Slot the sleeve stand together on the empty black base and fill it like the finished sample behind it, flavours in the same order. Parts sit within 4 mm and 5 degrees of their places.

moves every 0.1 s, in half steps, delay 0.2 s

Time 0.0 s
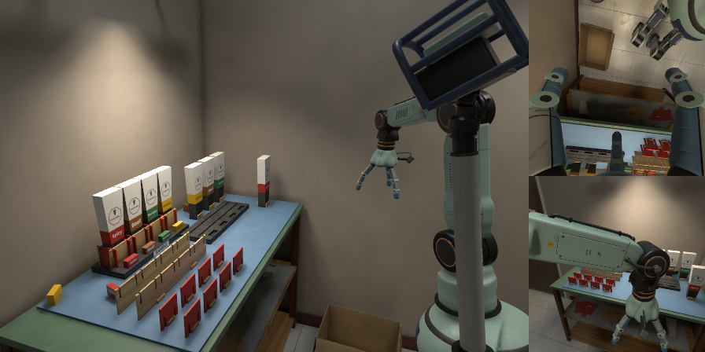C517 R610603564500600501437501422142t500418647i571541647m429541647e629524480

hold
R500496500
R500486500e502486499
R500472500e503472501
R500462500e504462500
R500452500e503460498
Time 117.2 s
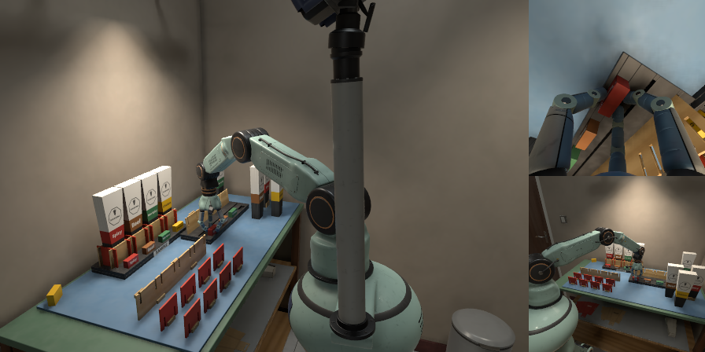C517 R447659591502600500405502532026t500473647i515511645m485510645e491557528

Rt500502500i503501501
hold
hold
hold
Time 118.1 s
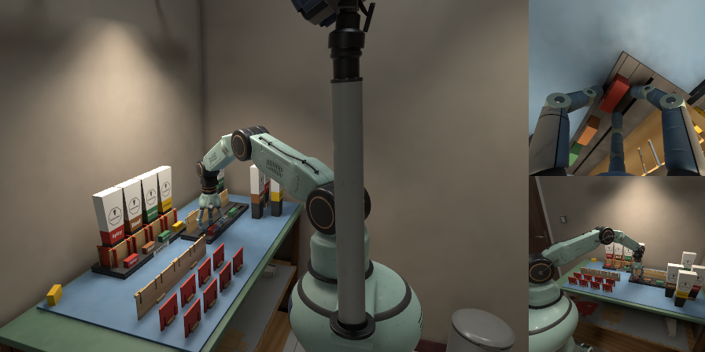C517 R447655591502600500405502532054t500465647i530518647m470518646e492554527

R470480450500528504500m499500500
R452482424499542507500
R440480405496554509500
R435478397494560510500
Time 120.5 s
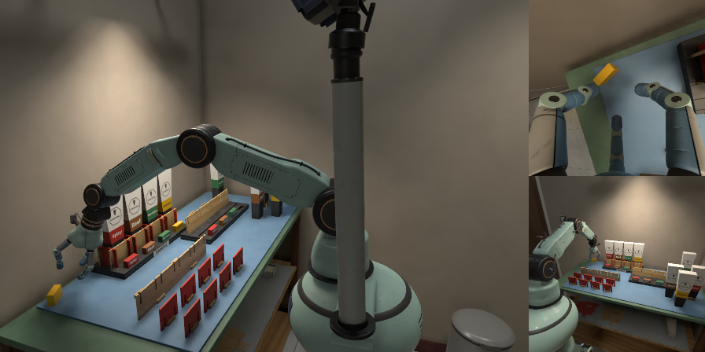C517 R355647485456590495586544527060t500462646i533519647m467519646e459555474

R486530499
R497514502
hold
hold
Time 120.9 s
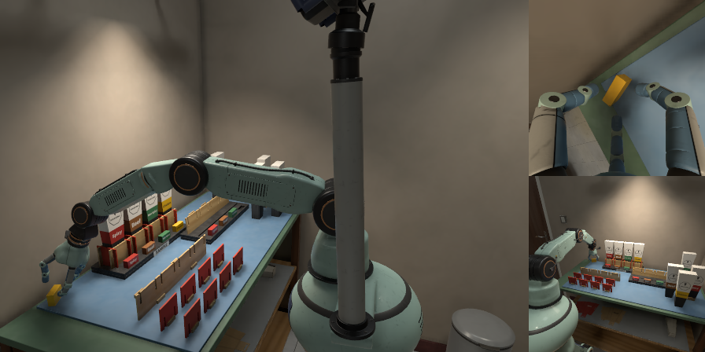C517 R348656483453588495587547511060t500462646i533519647m467519646e456565473

hold
hold
R495516498498498501500t500506500i495497500m505497500
R491530496t500512500i490494500m510494500
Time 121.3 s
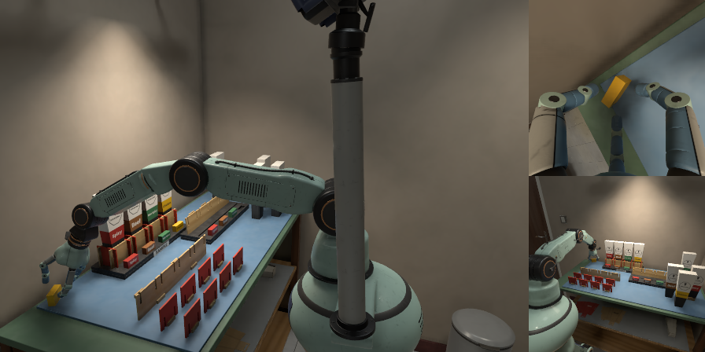C517 R349656483453588495587547511060t500462646i533519647m467519646e456565473

R491536496500498500500t500512500i490494500m510494500
R492528498t500512500i489494500m510494500
R496518500i490494500m510494500
R498506501t500503499i495497498m504498499
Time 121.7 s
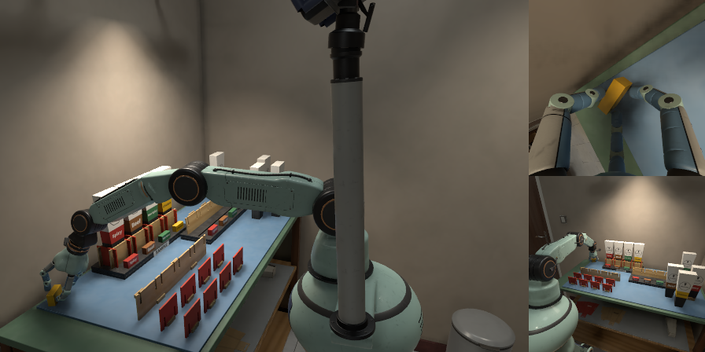C517 R347663483453588494587548512035t500475647i522513647m477513646e455573473

Rt500507496i491494494m509494495
Rt500513493i485490490m514491491
Rt500514494i486491492m514491492
Rt500514494i489491493m512491493
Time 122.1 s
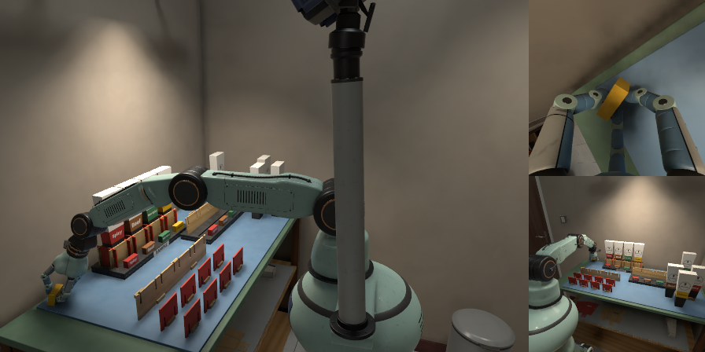C517 R347663483453588494587548512021t500478645i513510643m486510644e455574473

Ri492491495m508491495
Rt500514494i494491496m505492496
Rm505492496
hold
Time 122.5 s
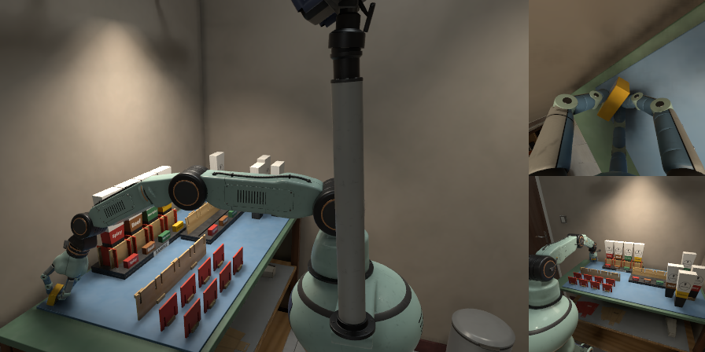C517 R347663483453588494587548512015t500479645i507510642m492510642e455574473

R500498500
R500486500
R502468499501498502500
R511444503504490500500
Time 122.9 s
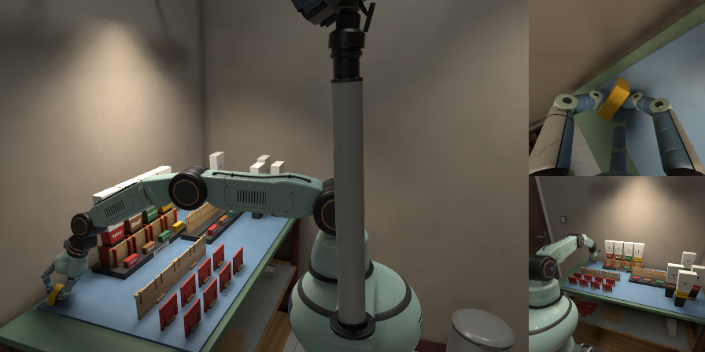C517 R347662483453588494587548512015t500479645i507510642m492510642e455573473

R523426512510480497500
R546426525517468493500
R567432538521458493500
R583446549523450492500
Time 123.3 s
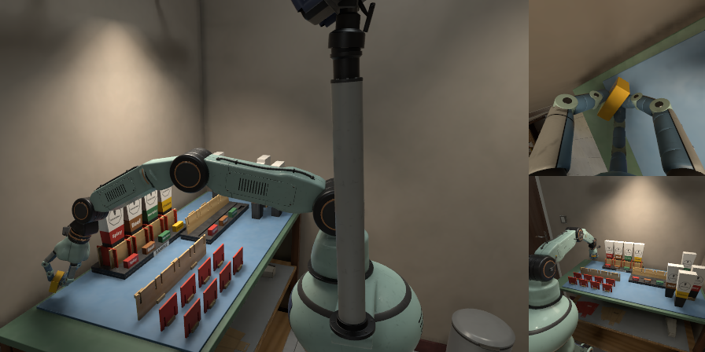C517 R352649486455589494585545528015t500479645i507510642m492510642e458557474

R593456560525446491500
R598468568524444489500
R596476572524444489500
R591482572522444490500
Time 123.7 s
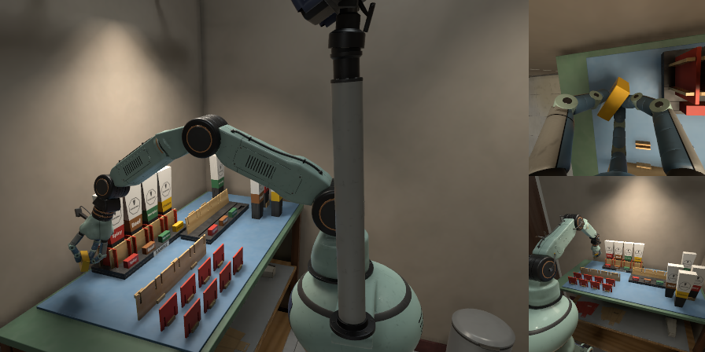C517 R371639498463593494569532565015t500479645i507510642m492510642e467537480

R588484574519446489500
R585488578516446488500
R583490582516446488500
R585490585515444489500
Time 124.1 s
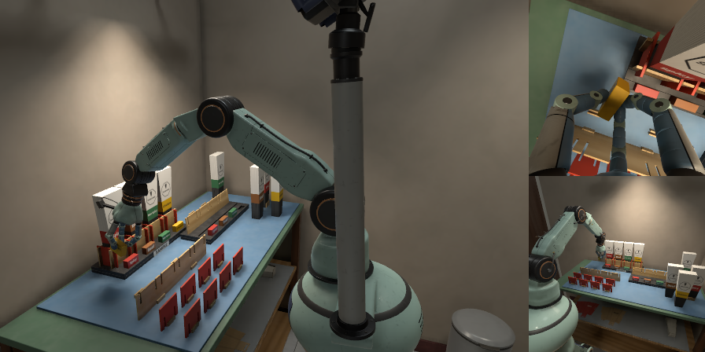C517 R391635514471596495538516591015t500479645i507510642m492510642e476528487

R578492580513448490500
R562494569511458491500
R544496549508470493500
R522498527504484495500
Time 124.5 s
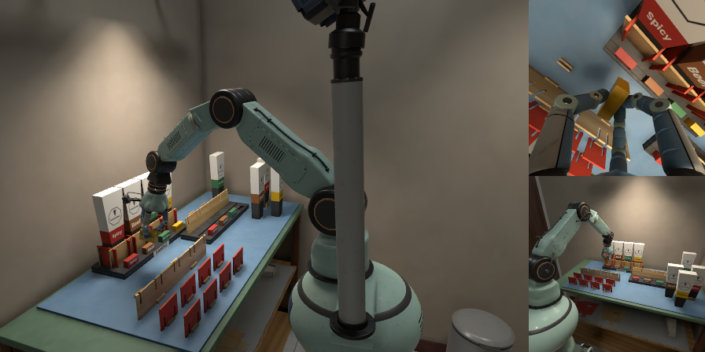C517 R407633530479598496503505600015t500479645i507510642m492510642e482524494

R507500508502494499500
hold
R500500500
hold
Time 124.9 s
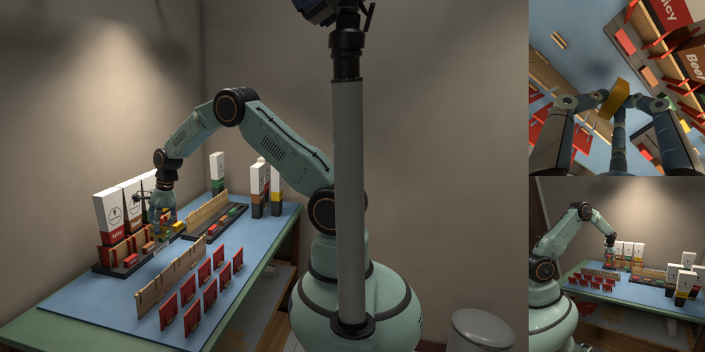C517 R410633534481598496495503600015t500479645i507510642m492510642e483524496

Ri494491495 B500498500
B500494500
B500489500
B500485500
B500481500
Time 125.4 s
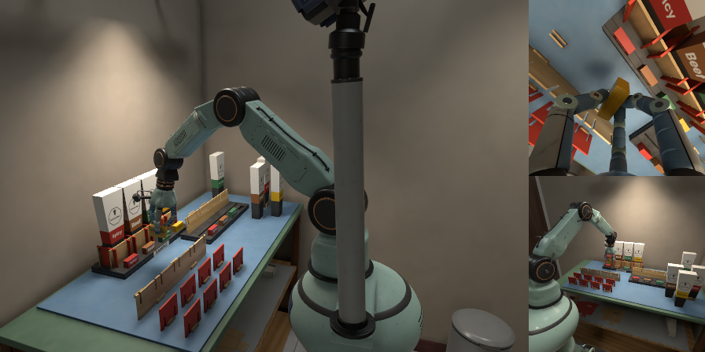C517 R411633536481598496495503600015t500479645i507510642m492510642e484524498

B499478500
B499474499
B499471499
B500468500
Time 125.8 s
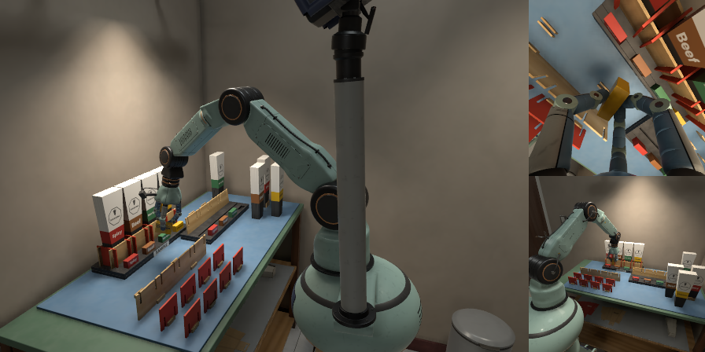C517 R414633545481598496495503600015t500479645i507510642m492510642e487524507

B500466500
B500464500
B499463500
B499463500
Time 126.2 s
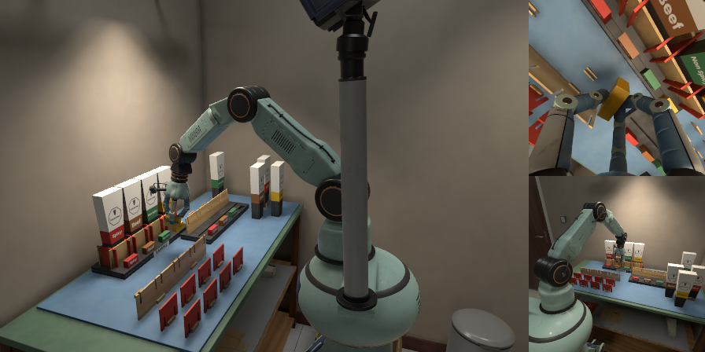C517 R419633559481598496495503600015t500479645i507510642m492510642e492524521

B499462499
B499462499
B499463499
B500464500
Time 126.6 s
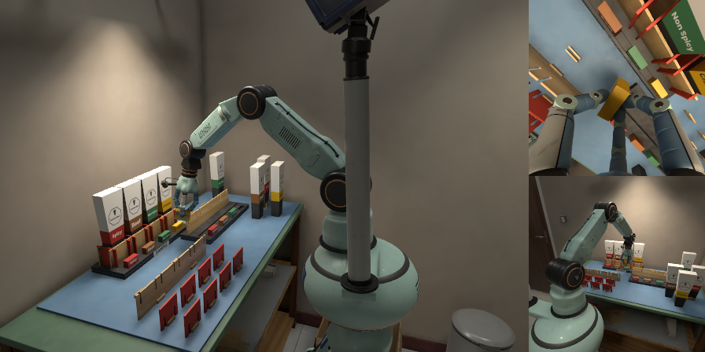C517 R425633575481598496495503600015t500479645i507510642m492510642e498524536

B500466500
B500467500
B499470500
Ri494490494 B499473500
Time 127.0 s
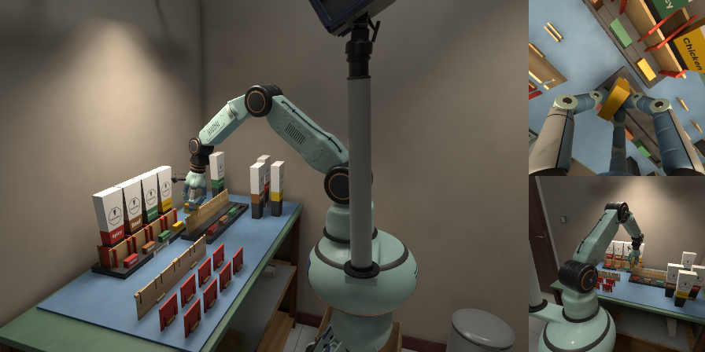C517 R430633589481598496495503600015t500479645i507510642m492510642e503524550

B499477499
B500480499
B500484500
B500489500
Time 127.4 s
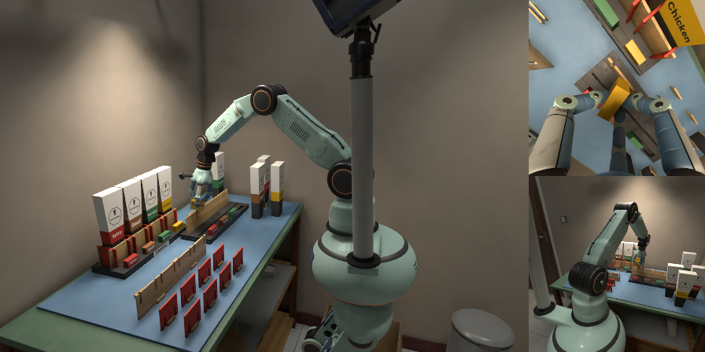C517 R434633599481598496496503600014t500479645i507510641m492510642e506524561

B500493500
Ri495490495
hold
hold
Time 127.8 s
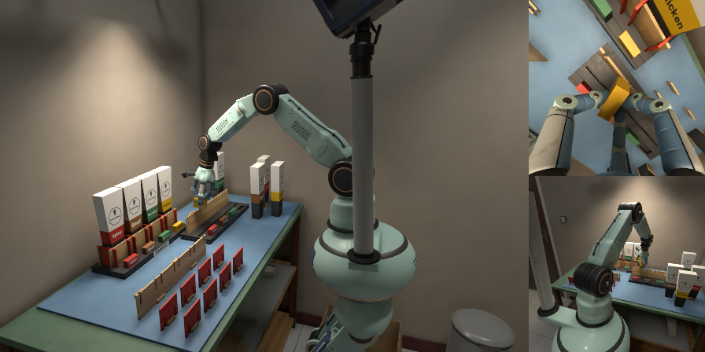C517 R435633602481598496496503600014t500479645i507510641m492510642e507524564

R518504529502482496500
R537510562505464493500
R552518588506450490500
R560522602507440489500
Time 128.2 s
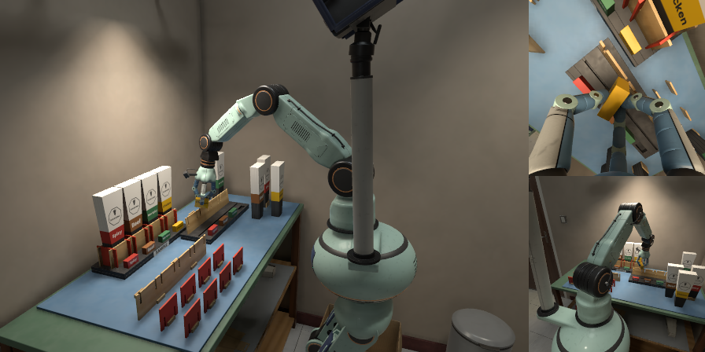C517 R439634608484599496483501599014t500479645i507510641m492510642e508526567

R564526609507436489500
R564528609507436487500
R565532610504434486500
R562534610502434487500
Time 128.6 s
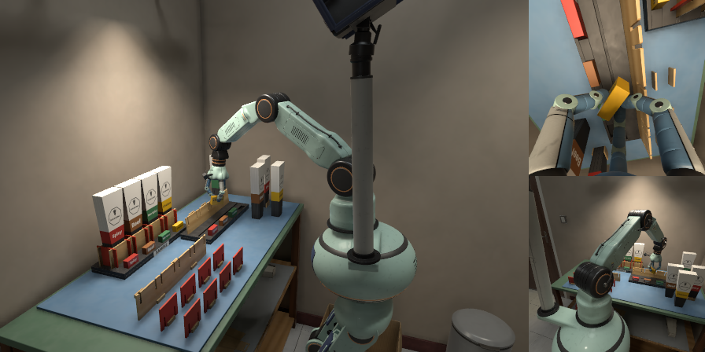C517 R453640631495600496441500581014t500479645i507510641m492510642e510536579

R559536604500436488500
R558538594499442489500i496490496m504491497
R551536577500456491500
R538532559499470494500
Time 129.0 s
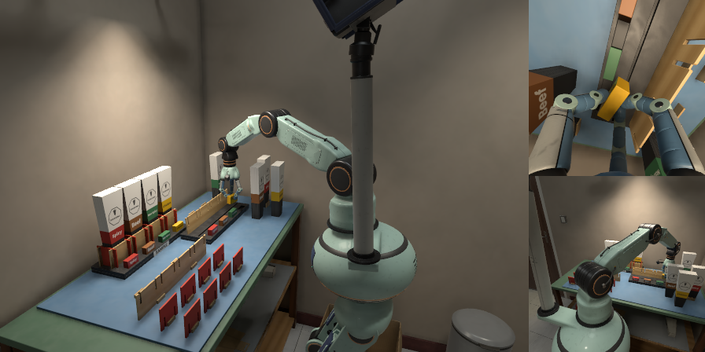C517 R466647653506600496411507545014t500479645i507510641m492510642e513554592

R520526532
R506524510502496499500
R500512500
R499504498
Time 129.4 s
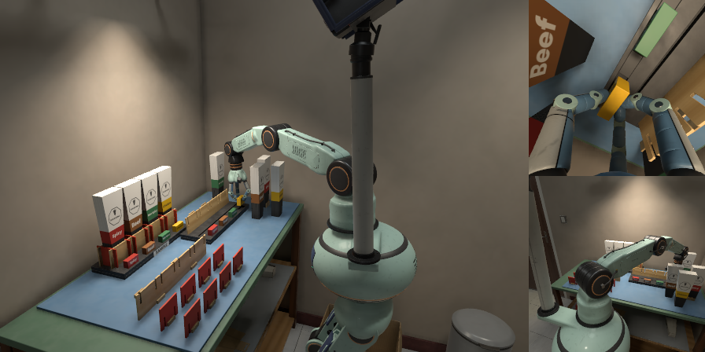C517 R472654661509599496406510532014t500479645i507509641m493510642e515564597

hold
hold
hold
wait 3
R499506498515500494500
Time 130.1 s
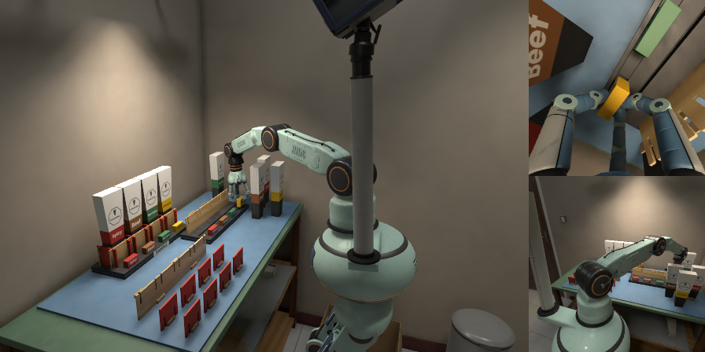C517 R472654661510599497406510532014t500479645i507509641m493510642e515564597

R500514496526500490500
R499516494519500494500
R498516497508500498500i497489495m504491495
R499510498
